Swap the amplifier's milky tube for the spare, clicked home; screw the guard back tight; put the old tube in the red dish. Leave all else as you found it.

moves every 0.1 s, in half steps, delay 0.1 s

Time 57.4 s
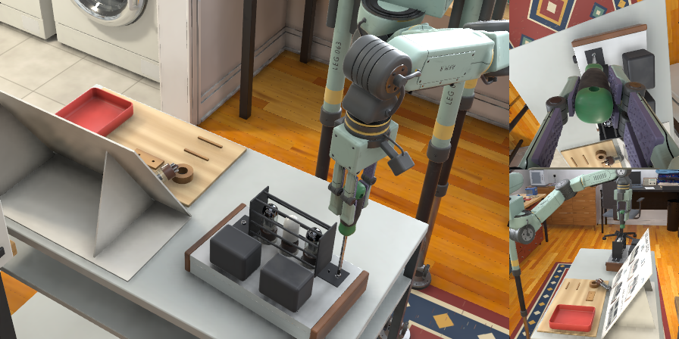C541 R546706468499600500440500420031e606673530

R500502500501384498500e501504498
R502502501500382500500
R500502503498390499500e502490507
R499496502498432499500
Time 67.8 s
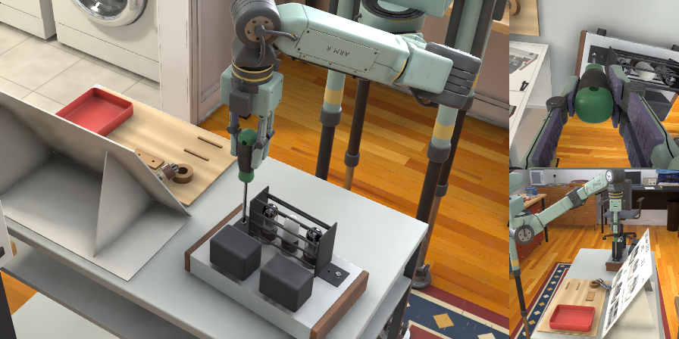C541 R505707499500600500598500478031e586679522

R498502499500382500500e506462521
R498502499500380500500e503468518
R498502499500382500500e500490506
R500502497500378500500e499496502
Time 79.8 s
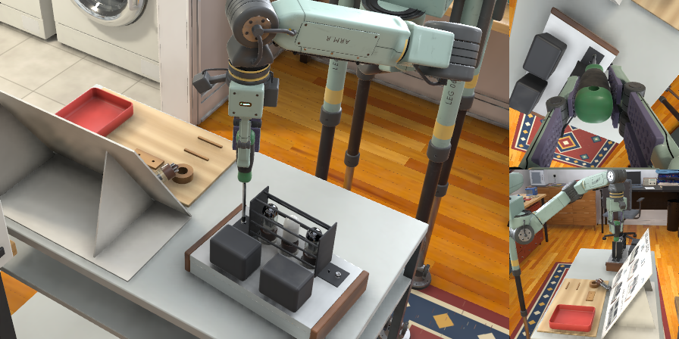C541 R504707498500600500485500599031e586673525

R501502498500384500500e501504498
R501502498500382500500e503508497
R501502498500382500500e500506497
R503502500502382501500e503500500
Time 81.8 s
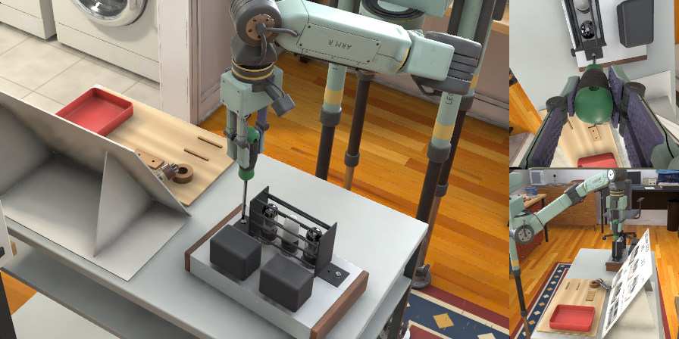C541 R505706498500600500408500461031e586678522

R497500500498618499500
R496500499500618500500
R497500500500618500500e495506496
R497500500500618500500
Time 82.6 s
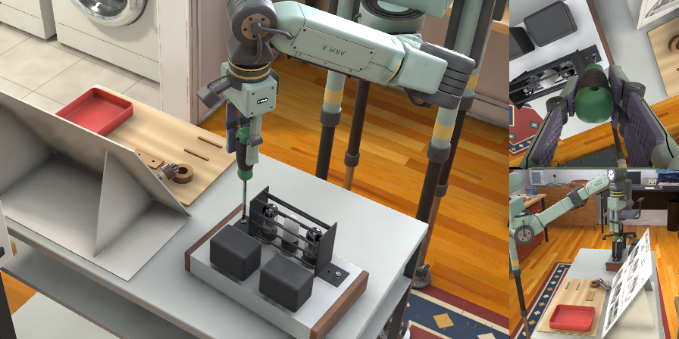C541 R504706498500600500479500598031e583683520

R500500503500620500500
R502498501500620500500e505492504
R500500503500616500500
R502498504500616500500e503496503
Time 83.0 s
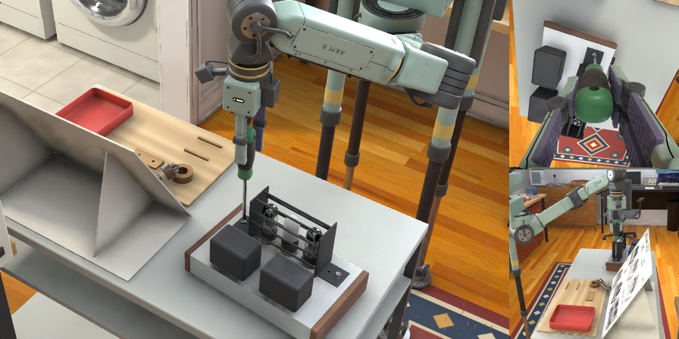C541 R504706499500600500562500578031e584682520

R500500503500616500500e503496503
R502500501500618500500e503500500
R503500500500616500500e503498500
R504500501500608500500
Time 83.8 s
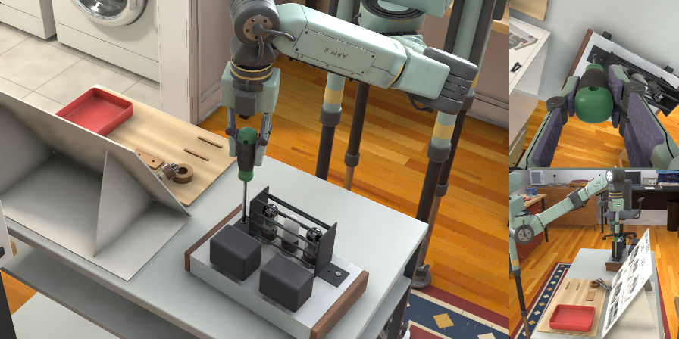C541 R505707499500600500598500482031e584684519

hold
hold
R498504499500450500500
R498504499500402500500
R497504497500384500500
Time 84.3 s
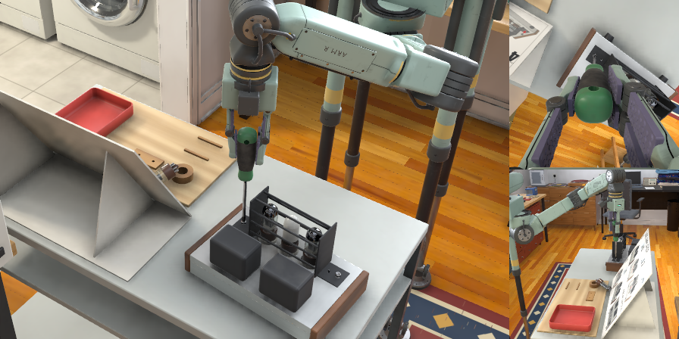C541 R505707499500600500599500516031e585681521

R497504497501380498500
R497504497501380498500e504464520
R500504497500380500500
R500504497500382500500e502484510
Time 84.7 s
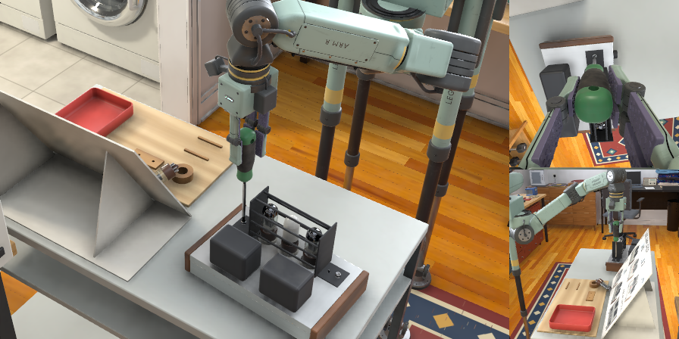C541 R504707499499600500540501591031e586674524

R501502496501382498500e499494504
R501502496501380498500e498502499
R501502498500382500500e502498501
R501502498500380500500e500502500
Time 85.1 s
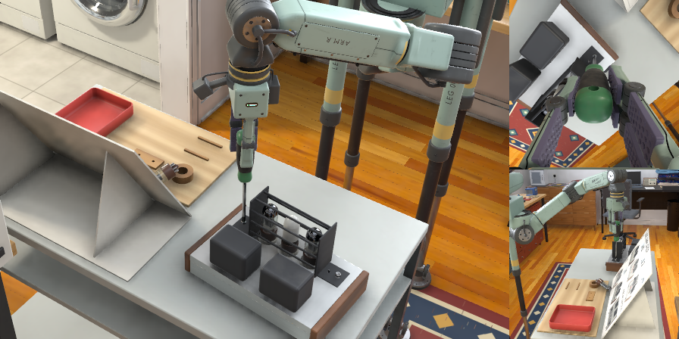C541 R504707498500600499464500593031e586673525

R501502498501382498500e497500500
R501502498503384500500e500504497
R503502500502382501500e504498501
R503502500502382501500e504504498
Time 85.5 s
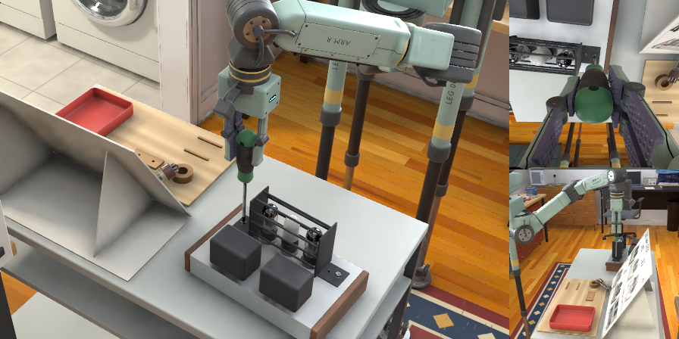C541 R505707498500600499405500533031e586673525

R503502500502380501500e504498501
R502502501500380500500e501504498
R500502503500384500500e503504500
R500502503500382500500e504506498
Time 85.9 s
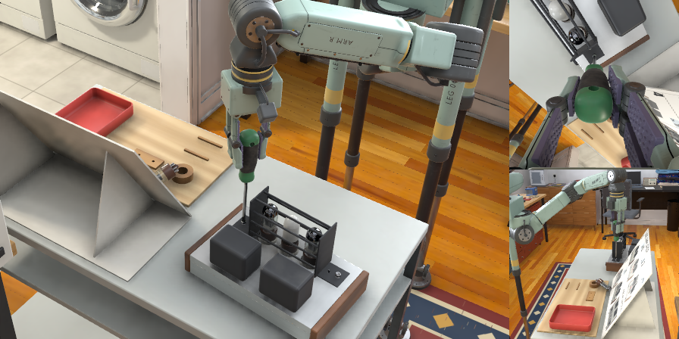C541 R505707498500600500415500447031e587673525

R502502501502382501500
R500502503502384501500e507480514
R500500503500390500500e503492505
R500496503500430500500
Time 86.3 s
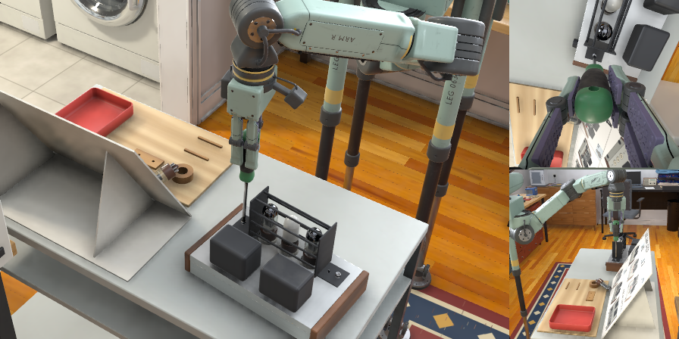C541 R506707499500600500491500400031e588671526

R500490500500482500500
R498490499500544500500
R500494497500594500500
R498500496500614500500e493538478
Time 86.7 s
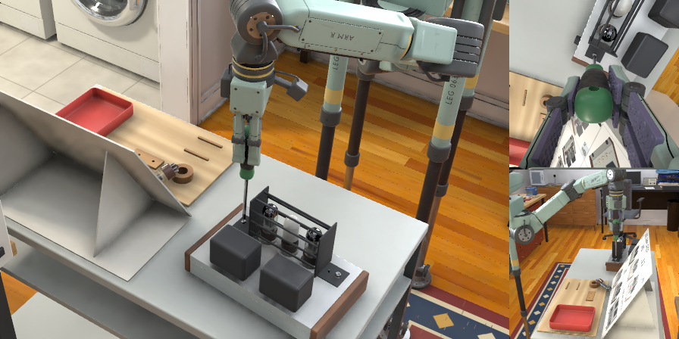C541 R506705498500600500451500413031e587673525

R498500496500618500500e493530484
R498500499500616500500
R497500500500618500500
R497500500500616500500
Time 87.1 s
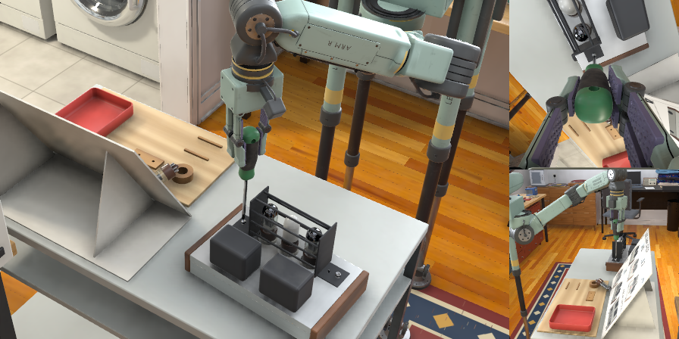C541 R505705498500600500404500472031e585680521

R497500497500616500500
R497500500500616500500e496502499
R496500502500616500500
R497498503499618502500e500494503
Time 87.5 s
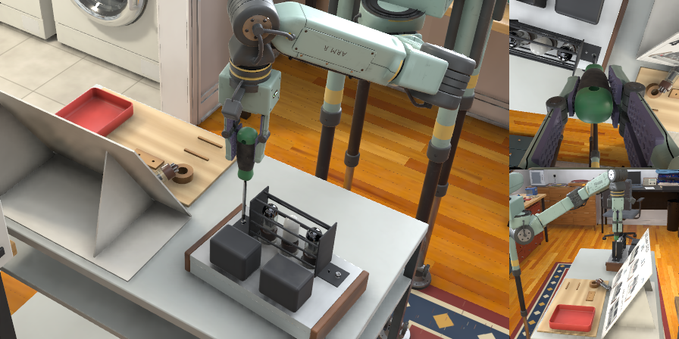C541 R504705498500600500417500556031e583682520

R497500503500618500500
R500500503500616500500e500498500
R499500502500618500500e502494501
R500498503500616500500
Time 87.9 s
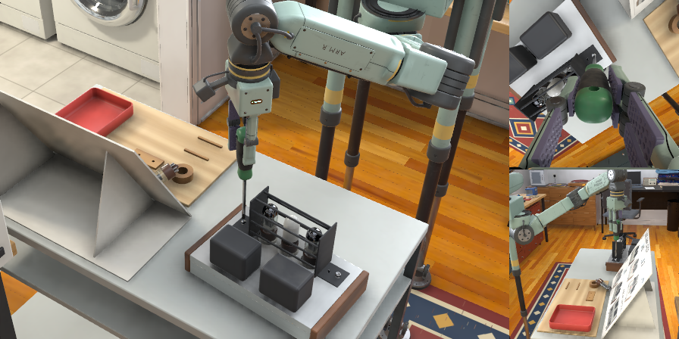C541 R504706498500600500490500600031e583681520

R499500504500616500500e502498501
R500500503500618500500
R503498503500616500500e506498502
R503500503500616500500e504498501
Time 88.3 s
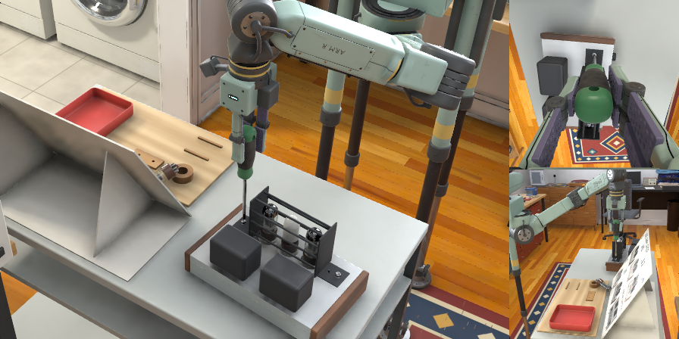C541 R504706499500600500577500563031e584682520

R503500503500618500500e501502498
R502500501500618500500e502498501
R503500500500610500500
R503506500500568500500
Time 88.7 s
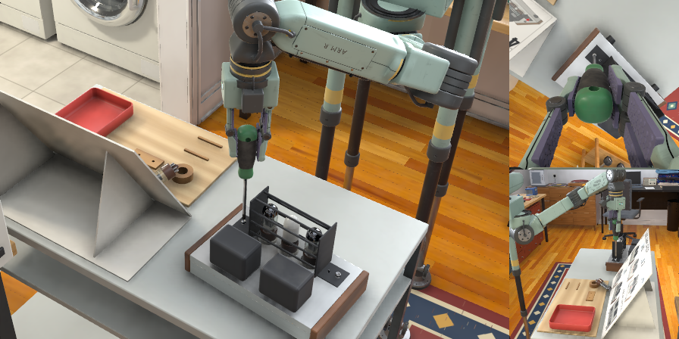C541 R505706499500600500599500486031e584682520

R500512500
R500510500
R500504500500500500500
hold
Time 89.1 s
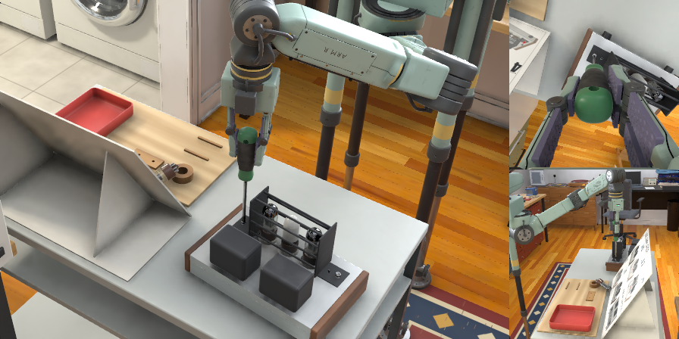C541 R505707499500600500598500482031e584684519

hold
R498504499500450500500
R498504499500402500500
R497504497500384500500
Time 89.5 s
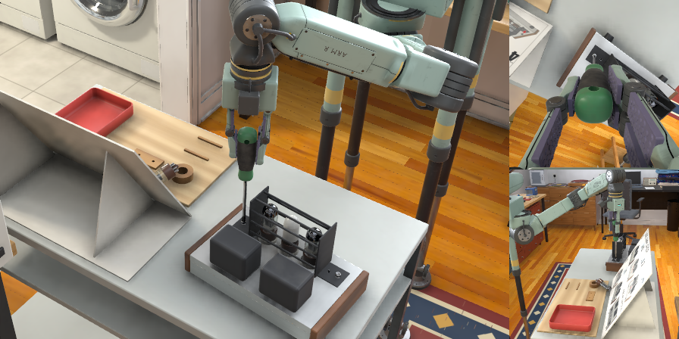C541 R505707499500600500599500516031e585682520

R497504497501380498500
R497504497501380498500e507466519
R500504497500380500500
R500504497500380500500e504476514
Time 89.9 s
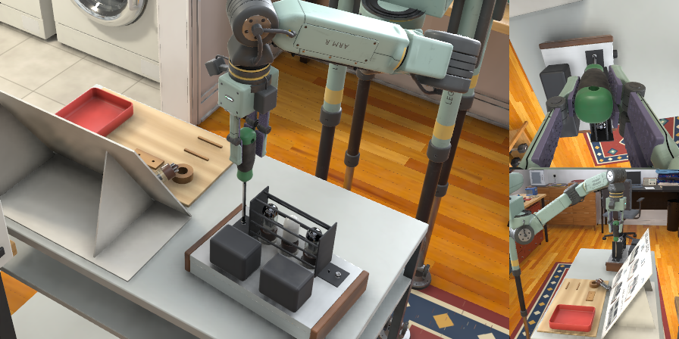C541 R504707499500600500549500587031e586675524

R500502497501382498500e499492504
R500502497501382498500e497504497
R501502496500380500500e500500500
R503502497500380500500e501504498
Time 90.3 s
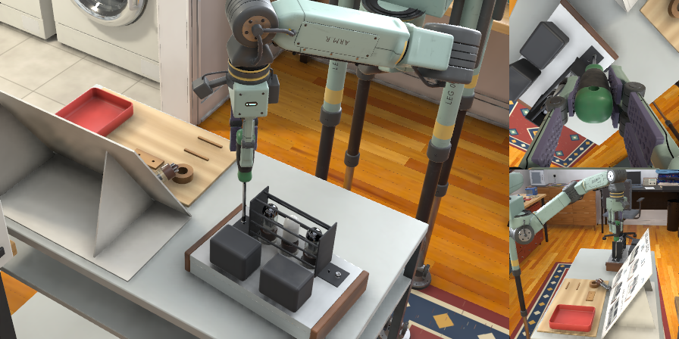C541 R504707498500600499464500593031e586673525

R503502497500382500500e502500501
R501502498500382500500e501502498
R503502500502382501500
R503502500502384501500e503500500
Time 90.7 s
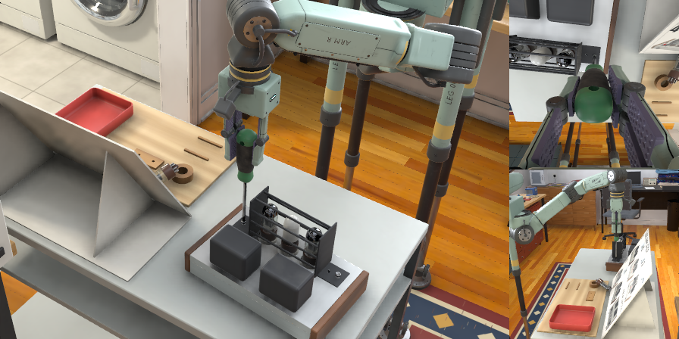C541 R505707498500600500405500531031e586673525

R503502500500384500500e503504500
R502502501500382500500e501508496
R502502501500382500500
R502502501502382501500e503502500
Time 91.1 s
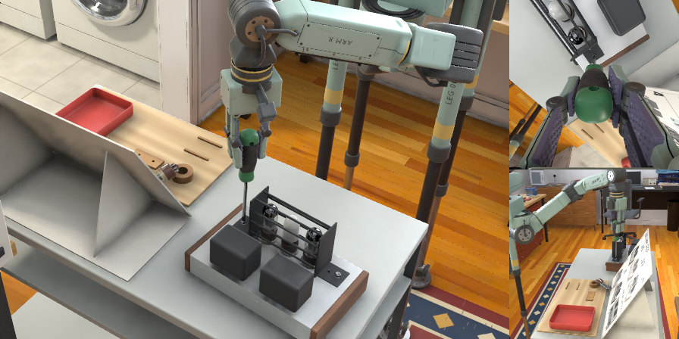C541 R505707498500600500416500446031e587673525

R502502501500384500500e504500501
R500502503500382500500
R500500503500388500500
R500496503500430500500
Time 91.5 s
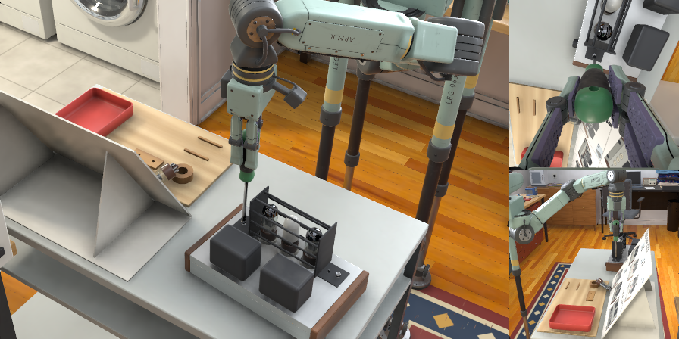C541 R506707498500600500491500400031e588669527

R500490500500482500500
R498490499500544500500
R498494499500594500500
R500500497500616500500
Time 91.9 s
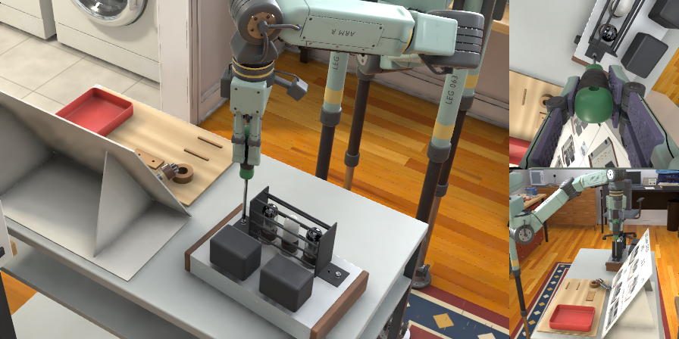C541 R506705498500600500451500413031e587671527

R498500496500620500500
R497500497500618500500
R497500497500618500500
R498500499500618500500
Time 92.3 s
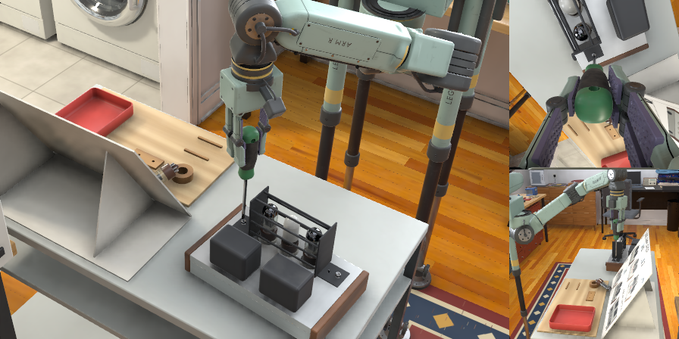C541 R505705497500600500402500482031e585677522

R497500500500618500500
R496500502500620500500
R496500502500618500500e495508496
R499500502500618500500e499498502
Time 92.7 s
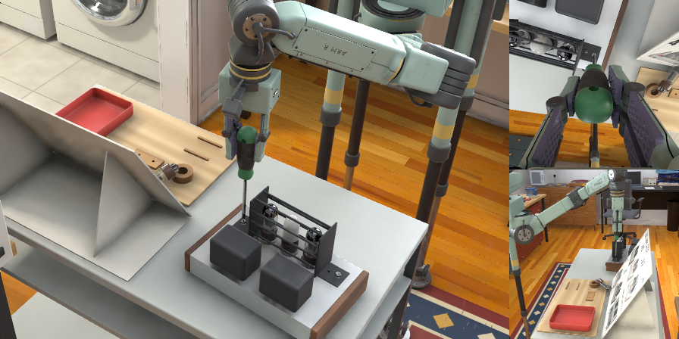C541 R504705498500600500424500565031e583682520

R500498503500618500500e502500501
R497498503500616500500e499498502
R497500503500618500500
R499500504500618500500e502500501
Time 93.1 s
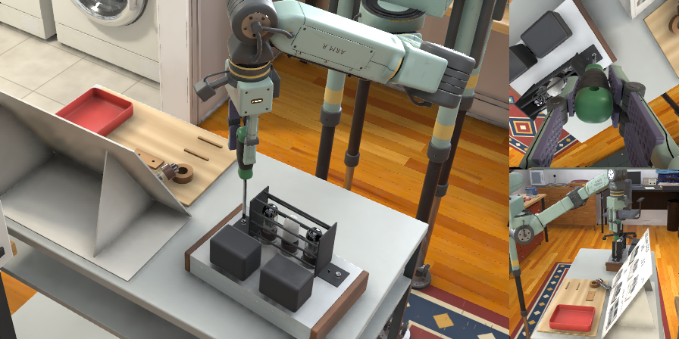C541 R504705498500600500490500600031e583682520

R500500503500618500500e504498501
R502498501500616500500e500498500
R500500503500616500500e504498501
R503500503500618500500
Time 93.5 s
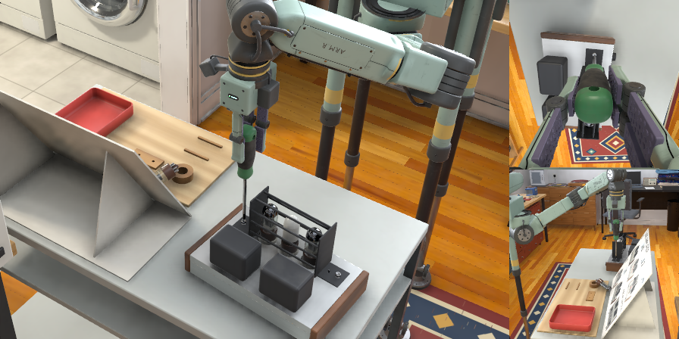C541 R504705499500600500571500571031e584682520

R503498503500618500500e504498501
R502500501500618500500
R503502500500608500500e505494504
R502508501501572498500
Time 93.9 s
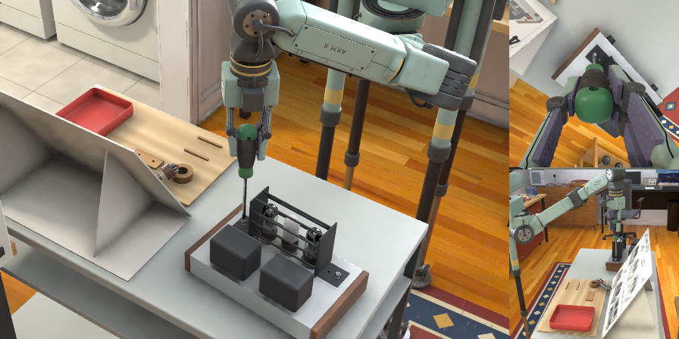C541 R505706499500600500600500492031e584682520

R502510501e506496502
R500508500e504498501
R501504498500500500500
hold
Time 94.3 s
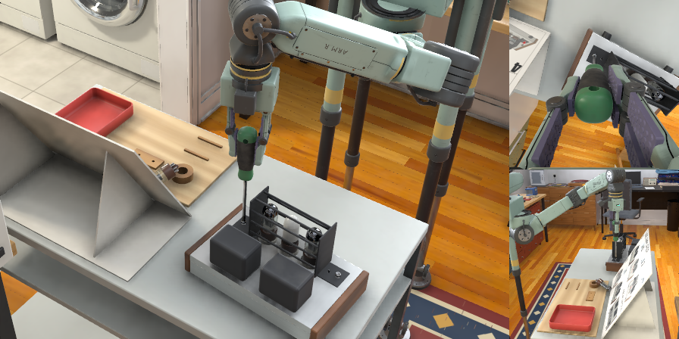C541 R505707499500600500598500482031e585681521

hold
R498504499500450500500
R498504499500400500500
R497504497500380500500
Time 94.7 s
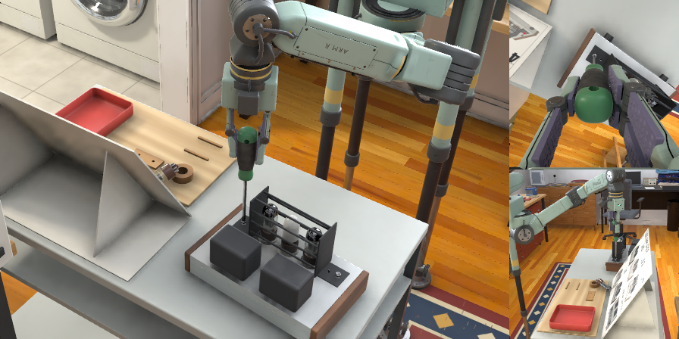C541 R505707499500600500596500528031e586679522

R497504497500382500500
R497504497501382498500
R500504497500380500500e501486508
R500504497500380500500e502492504
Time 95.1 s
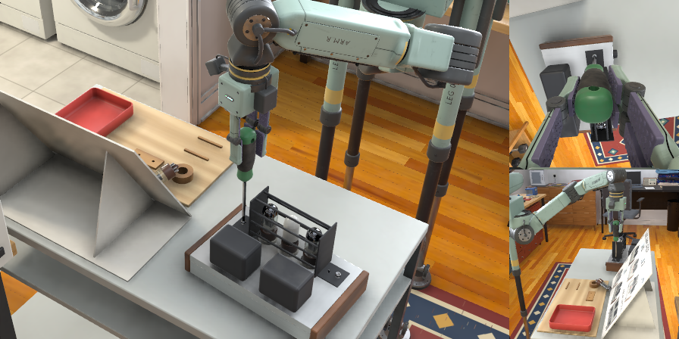C541 R504707499500600500550500587031e586674525

R500504497501382498500e498502499
R500504497501382498500e497498500
R501502496501380498500e498502499
R503502497500380500500e498506496
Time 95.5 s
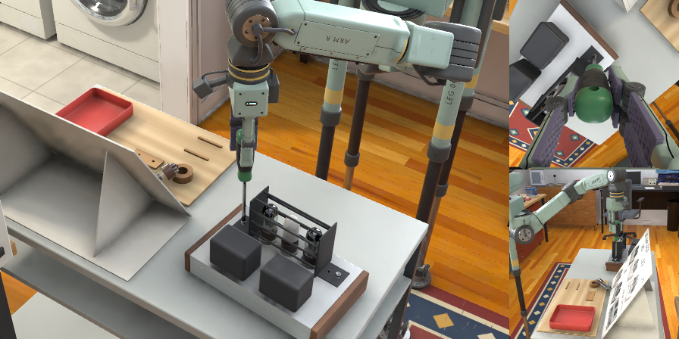C541 R504707498500600500464500593031e586673525

R503502497500382500500e501506498
R503502500500384500500e503500500
R503502500502382501500e504500501
R503502500502382501500e504500501
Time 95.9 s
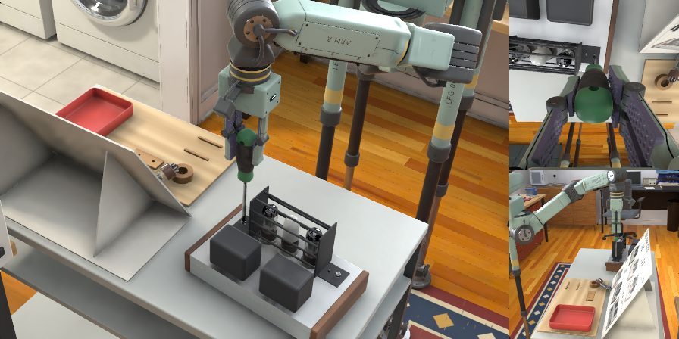C541 R505707498500600499402500521031e586673525

R503502500502382501500e503500500
R502502501500382500500e503498500
R502502501500380500500e503500500
R502502501502382501500e503506497
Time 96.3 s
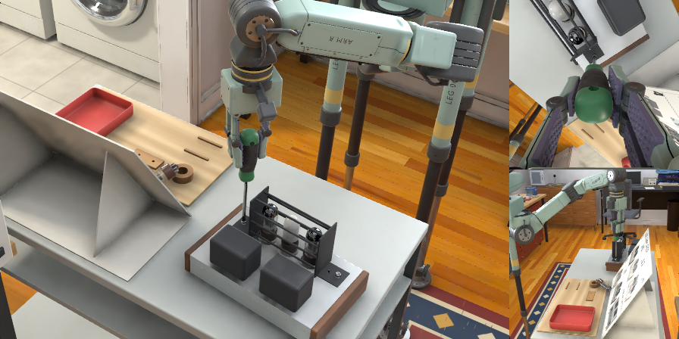C541 R505707498500600499416500446031e587673525

R502502501502384501500e506500502
R500502503500382500500
R499500504500388500500
R499496502500430500500
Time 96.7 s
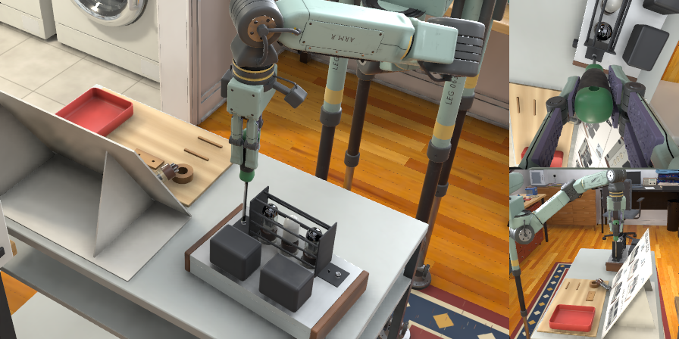C541 R506707499500600500491500400031e588670527

R500490500500484500500
R500490497500544500500
R500494497500592500500
R498500499500614500500e495540475
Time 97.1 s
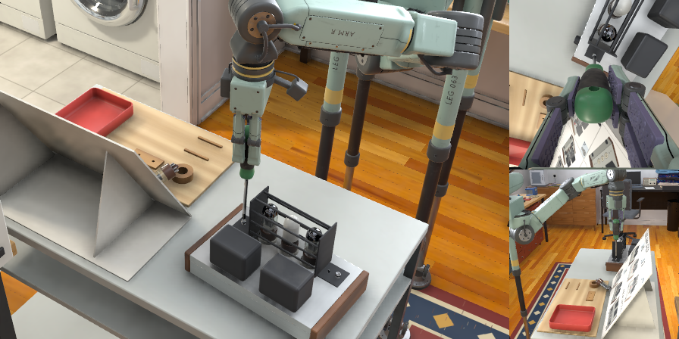C541 R506705498500600500462500408031e587671527

R498500499500620500500
R497500497500620500500
R497500497500618500500e492516491
R498500499500618500500
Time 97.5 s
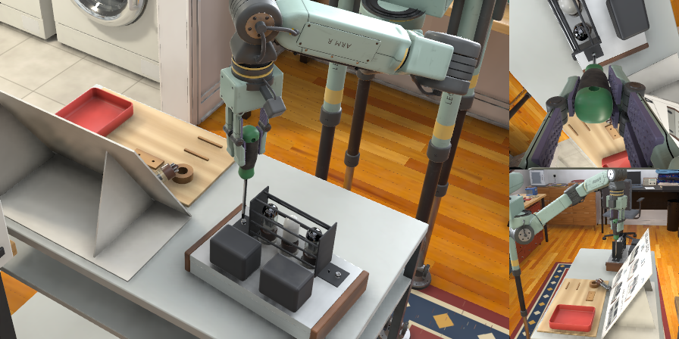C541 R505705498500600500404500472031e585678522

R497500500500616500500
R497500500500618500500
R497500500500616500500e495508496
R496500502500616500500
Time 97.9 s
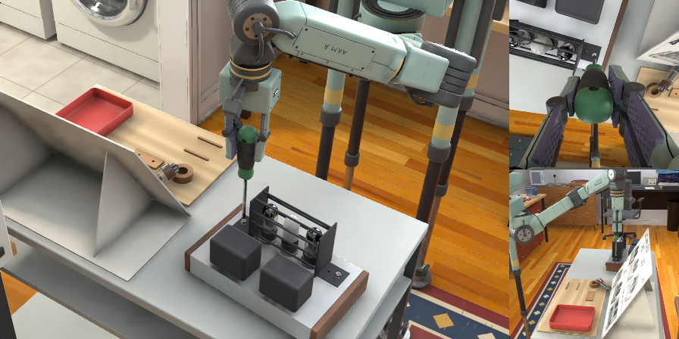C541 R504705498500600500424500564031e584681520

R497498503500618500500e499498502
R497500503500618500500e503496503
R500500503499618502500
R500500503500618500500e502498501
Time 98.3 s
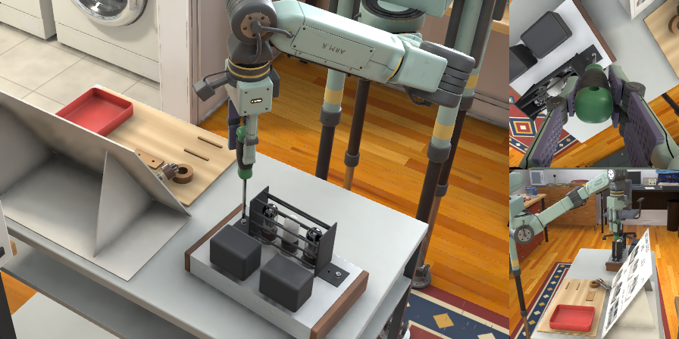C541 R504705498500600500490500600031e583682520

R500500503500616500500
R500498503500618500500e502496501
R500500503500618500500e502498501
R503498503500618500500e502498501
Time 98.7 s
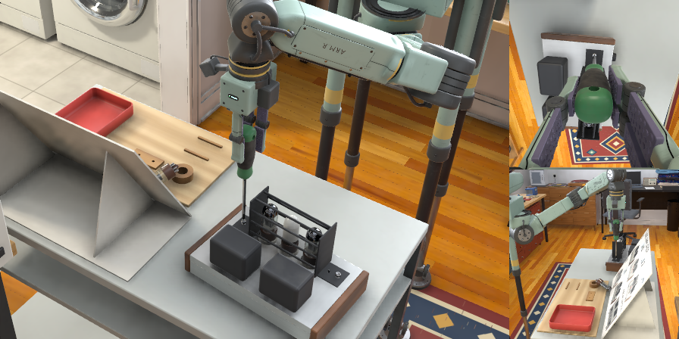C541 R504705499500600500571500571031e584681520

R503500503500618500500e503500500
R504500501500618500500e501504498
R503500500500610500500e503496503
R502506501500568500500
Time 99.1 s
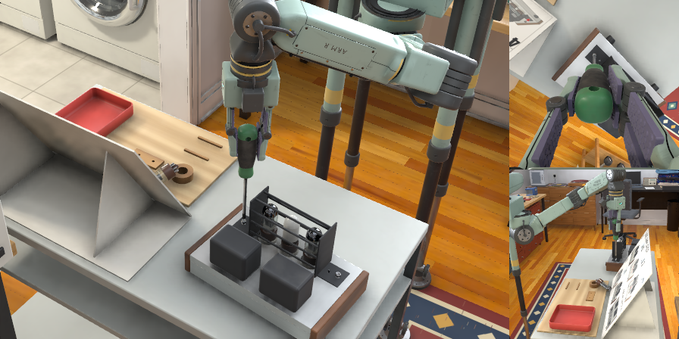C541 R505705499500600500599500486031e584682521

R500512500
hold
R500504500500500500500
R500504500
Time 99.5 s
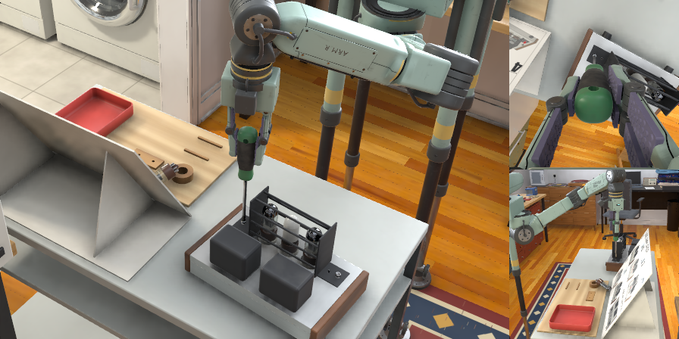C541 R505707499500600500598500482031e585682520

hold
R500504497501492498500
R498504499500450500500
R498504499500406500500
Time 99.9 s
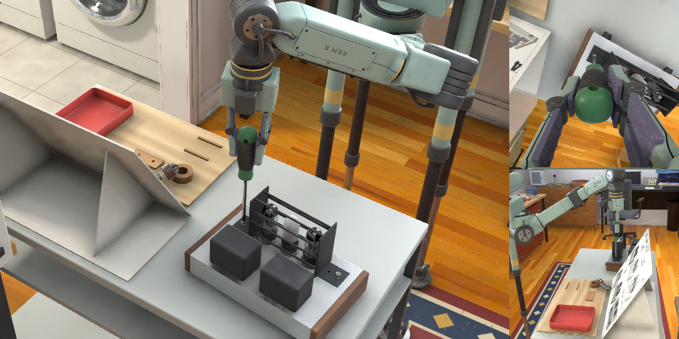C541 R505707499500600500600500497031e585681521

R498504499500386500500e507466516
R497504497501378498500
R497504497501380498500
R500504497501380498500e501486508
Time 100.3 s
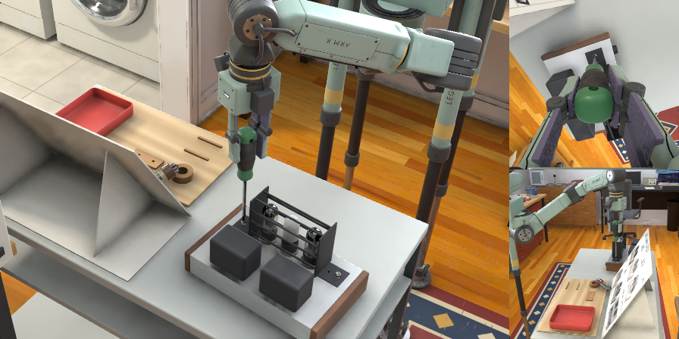C541 R504707499500600500559500581031e586674524

R500504497500382500500e502492504
R500504497500380500500e498502499
R500502497501380498500
R501502496501380498500e498504499
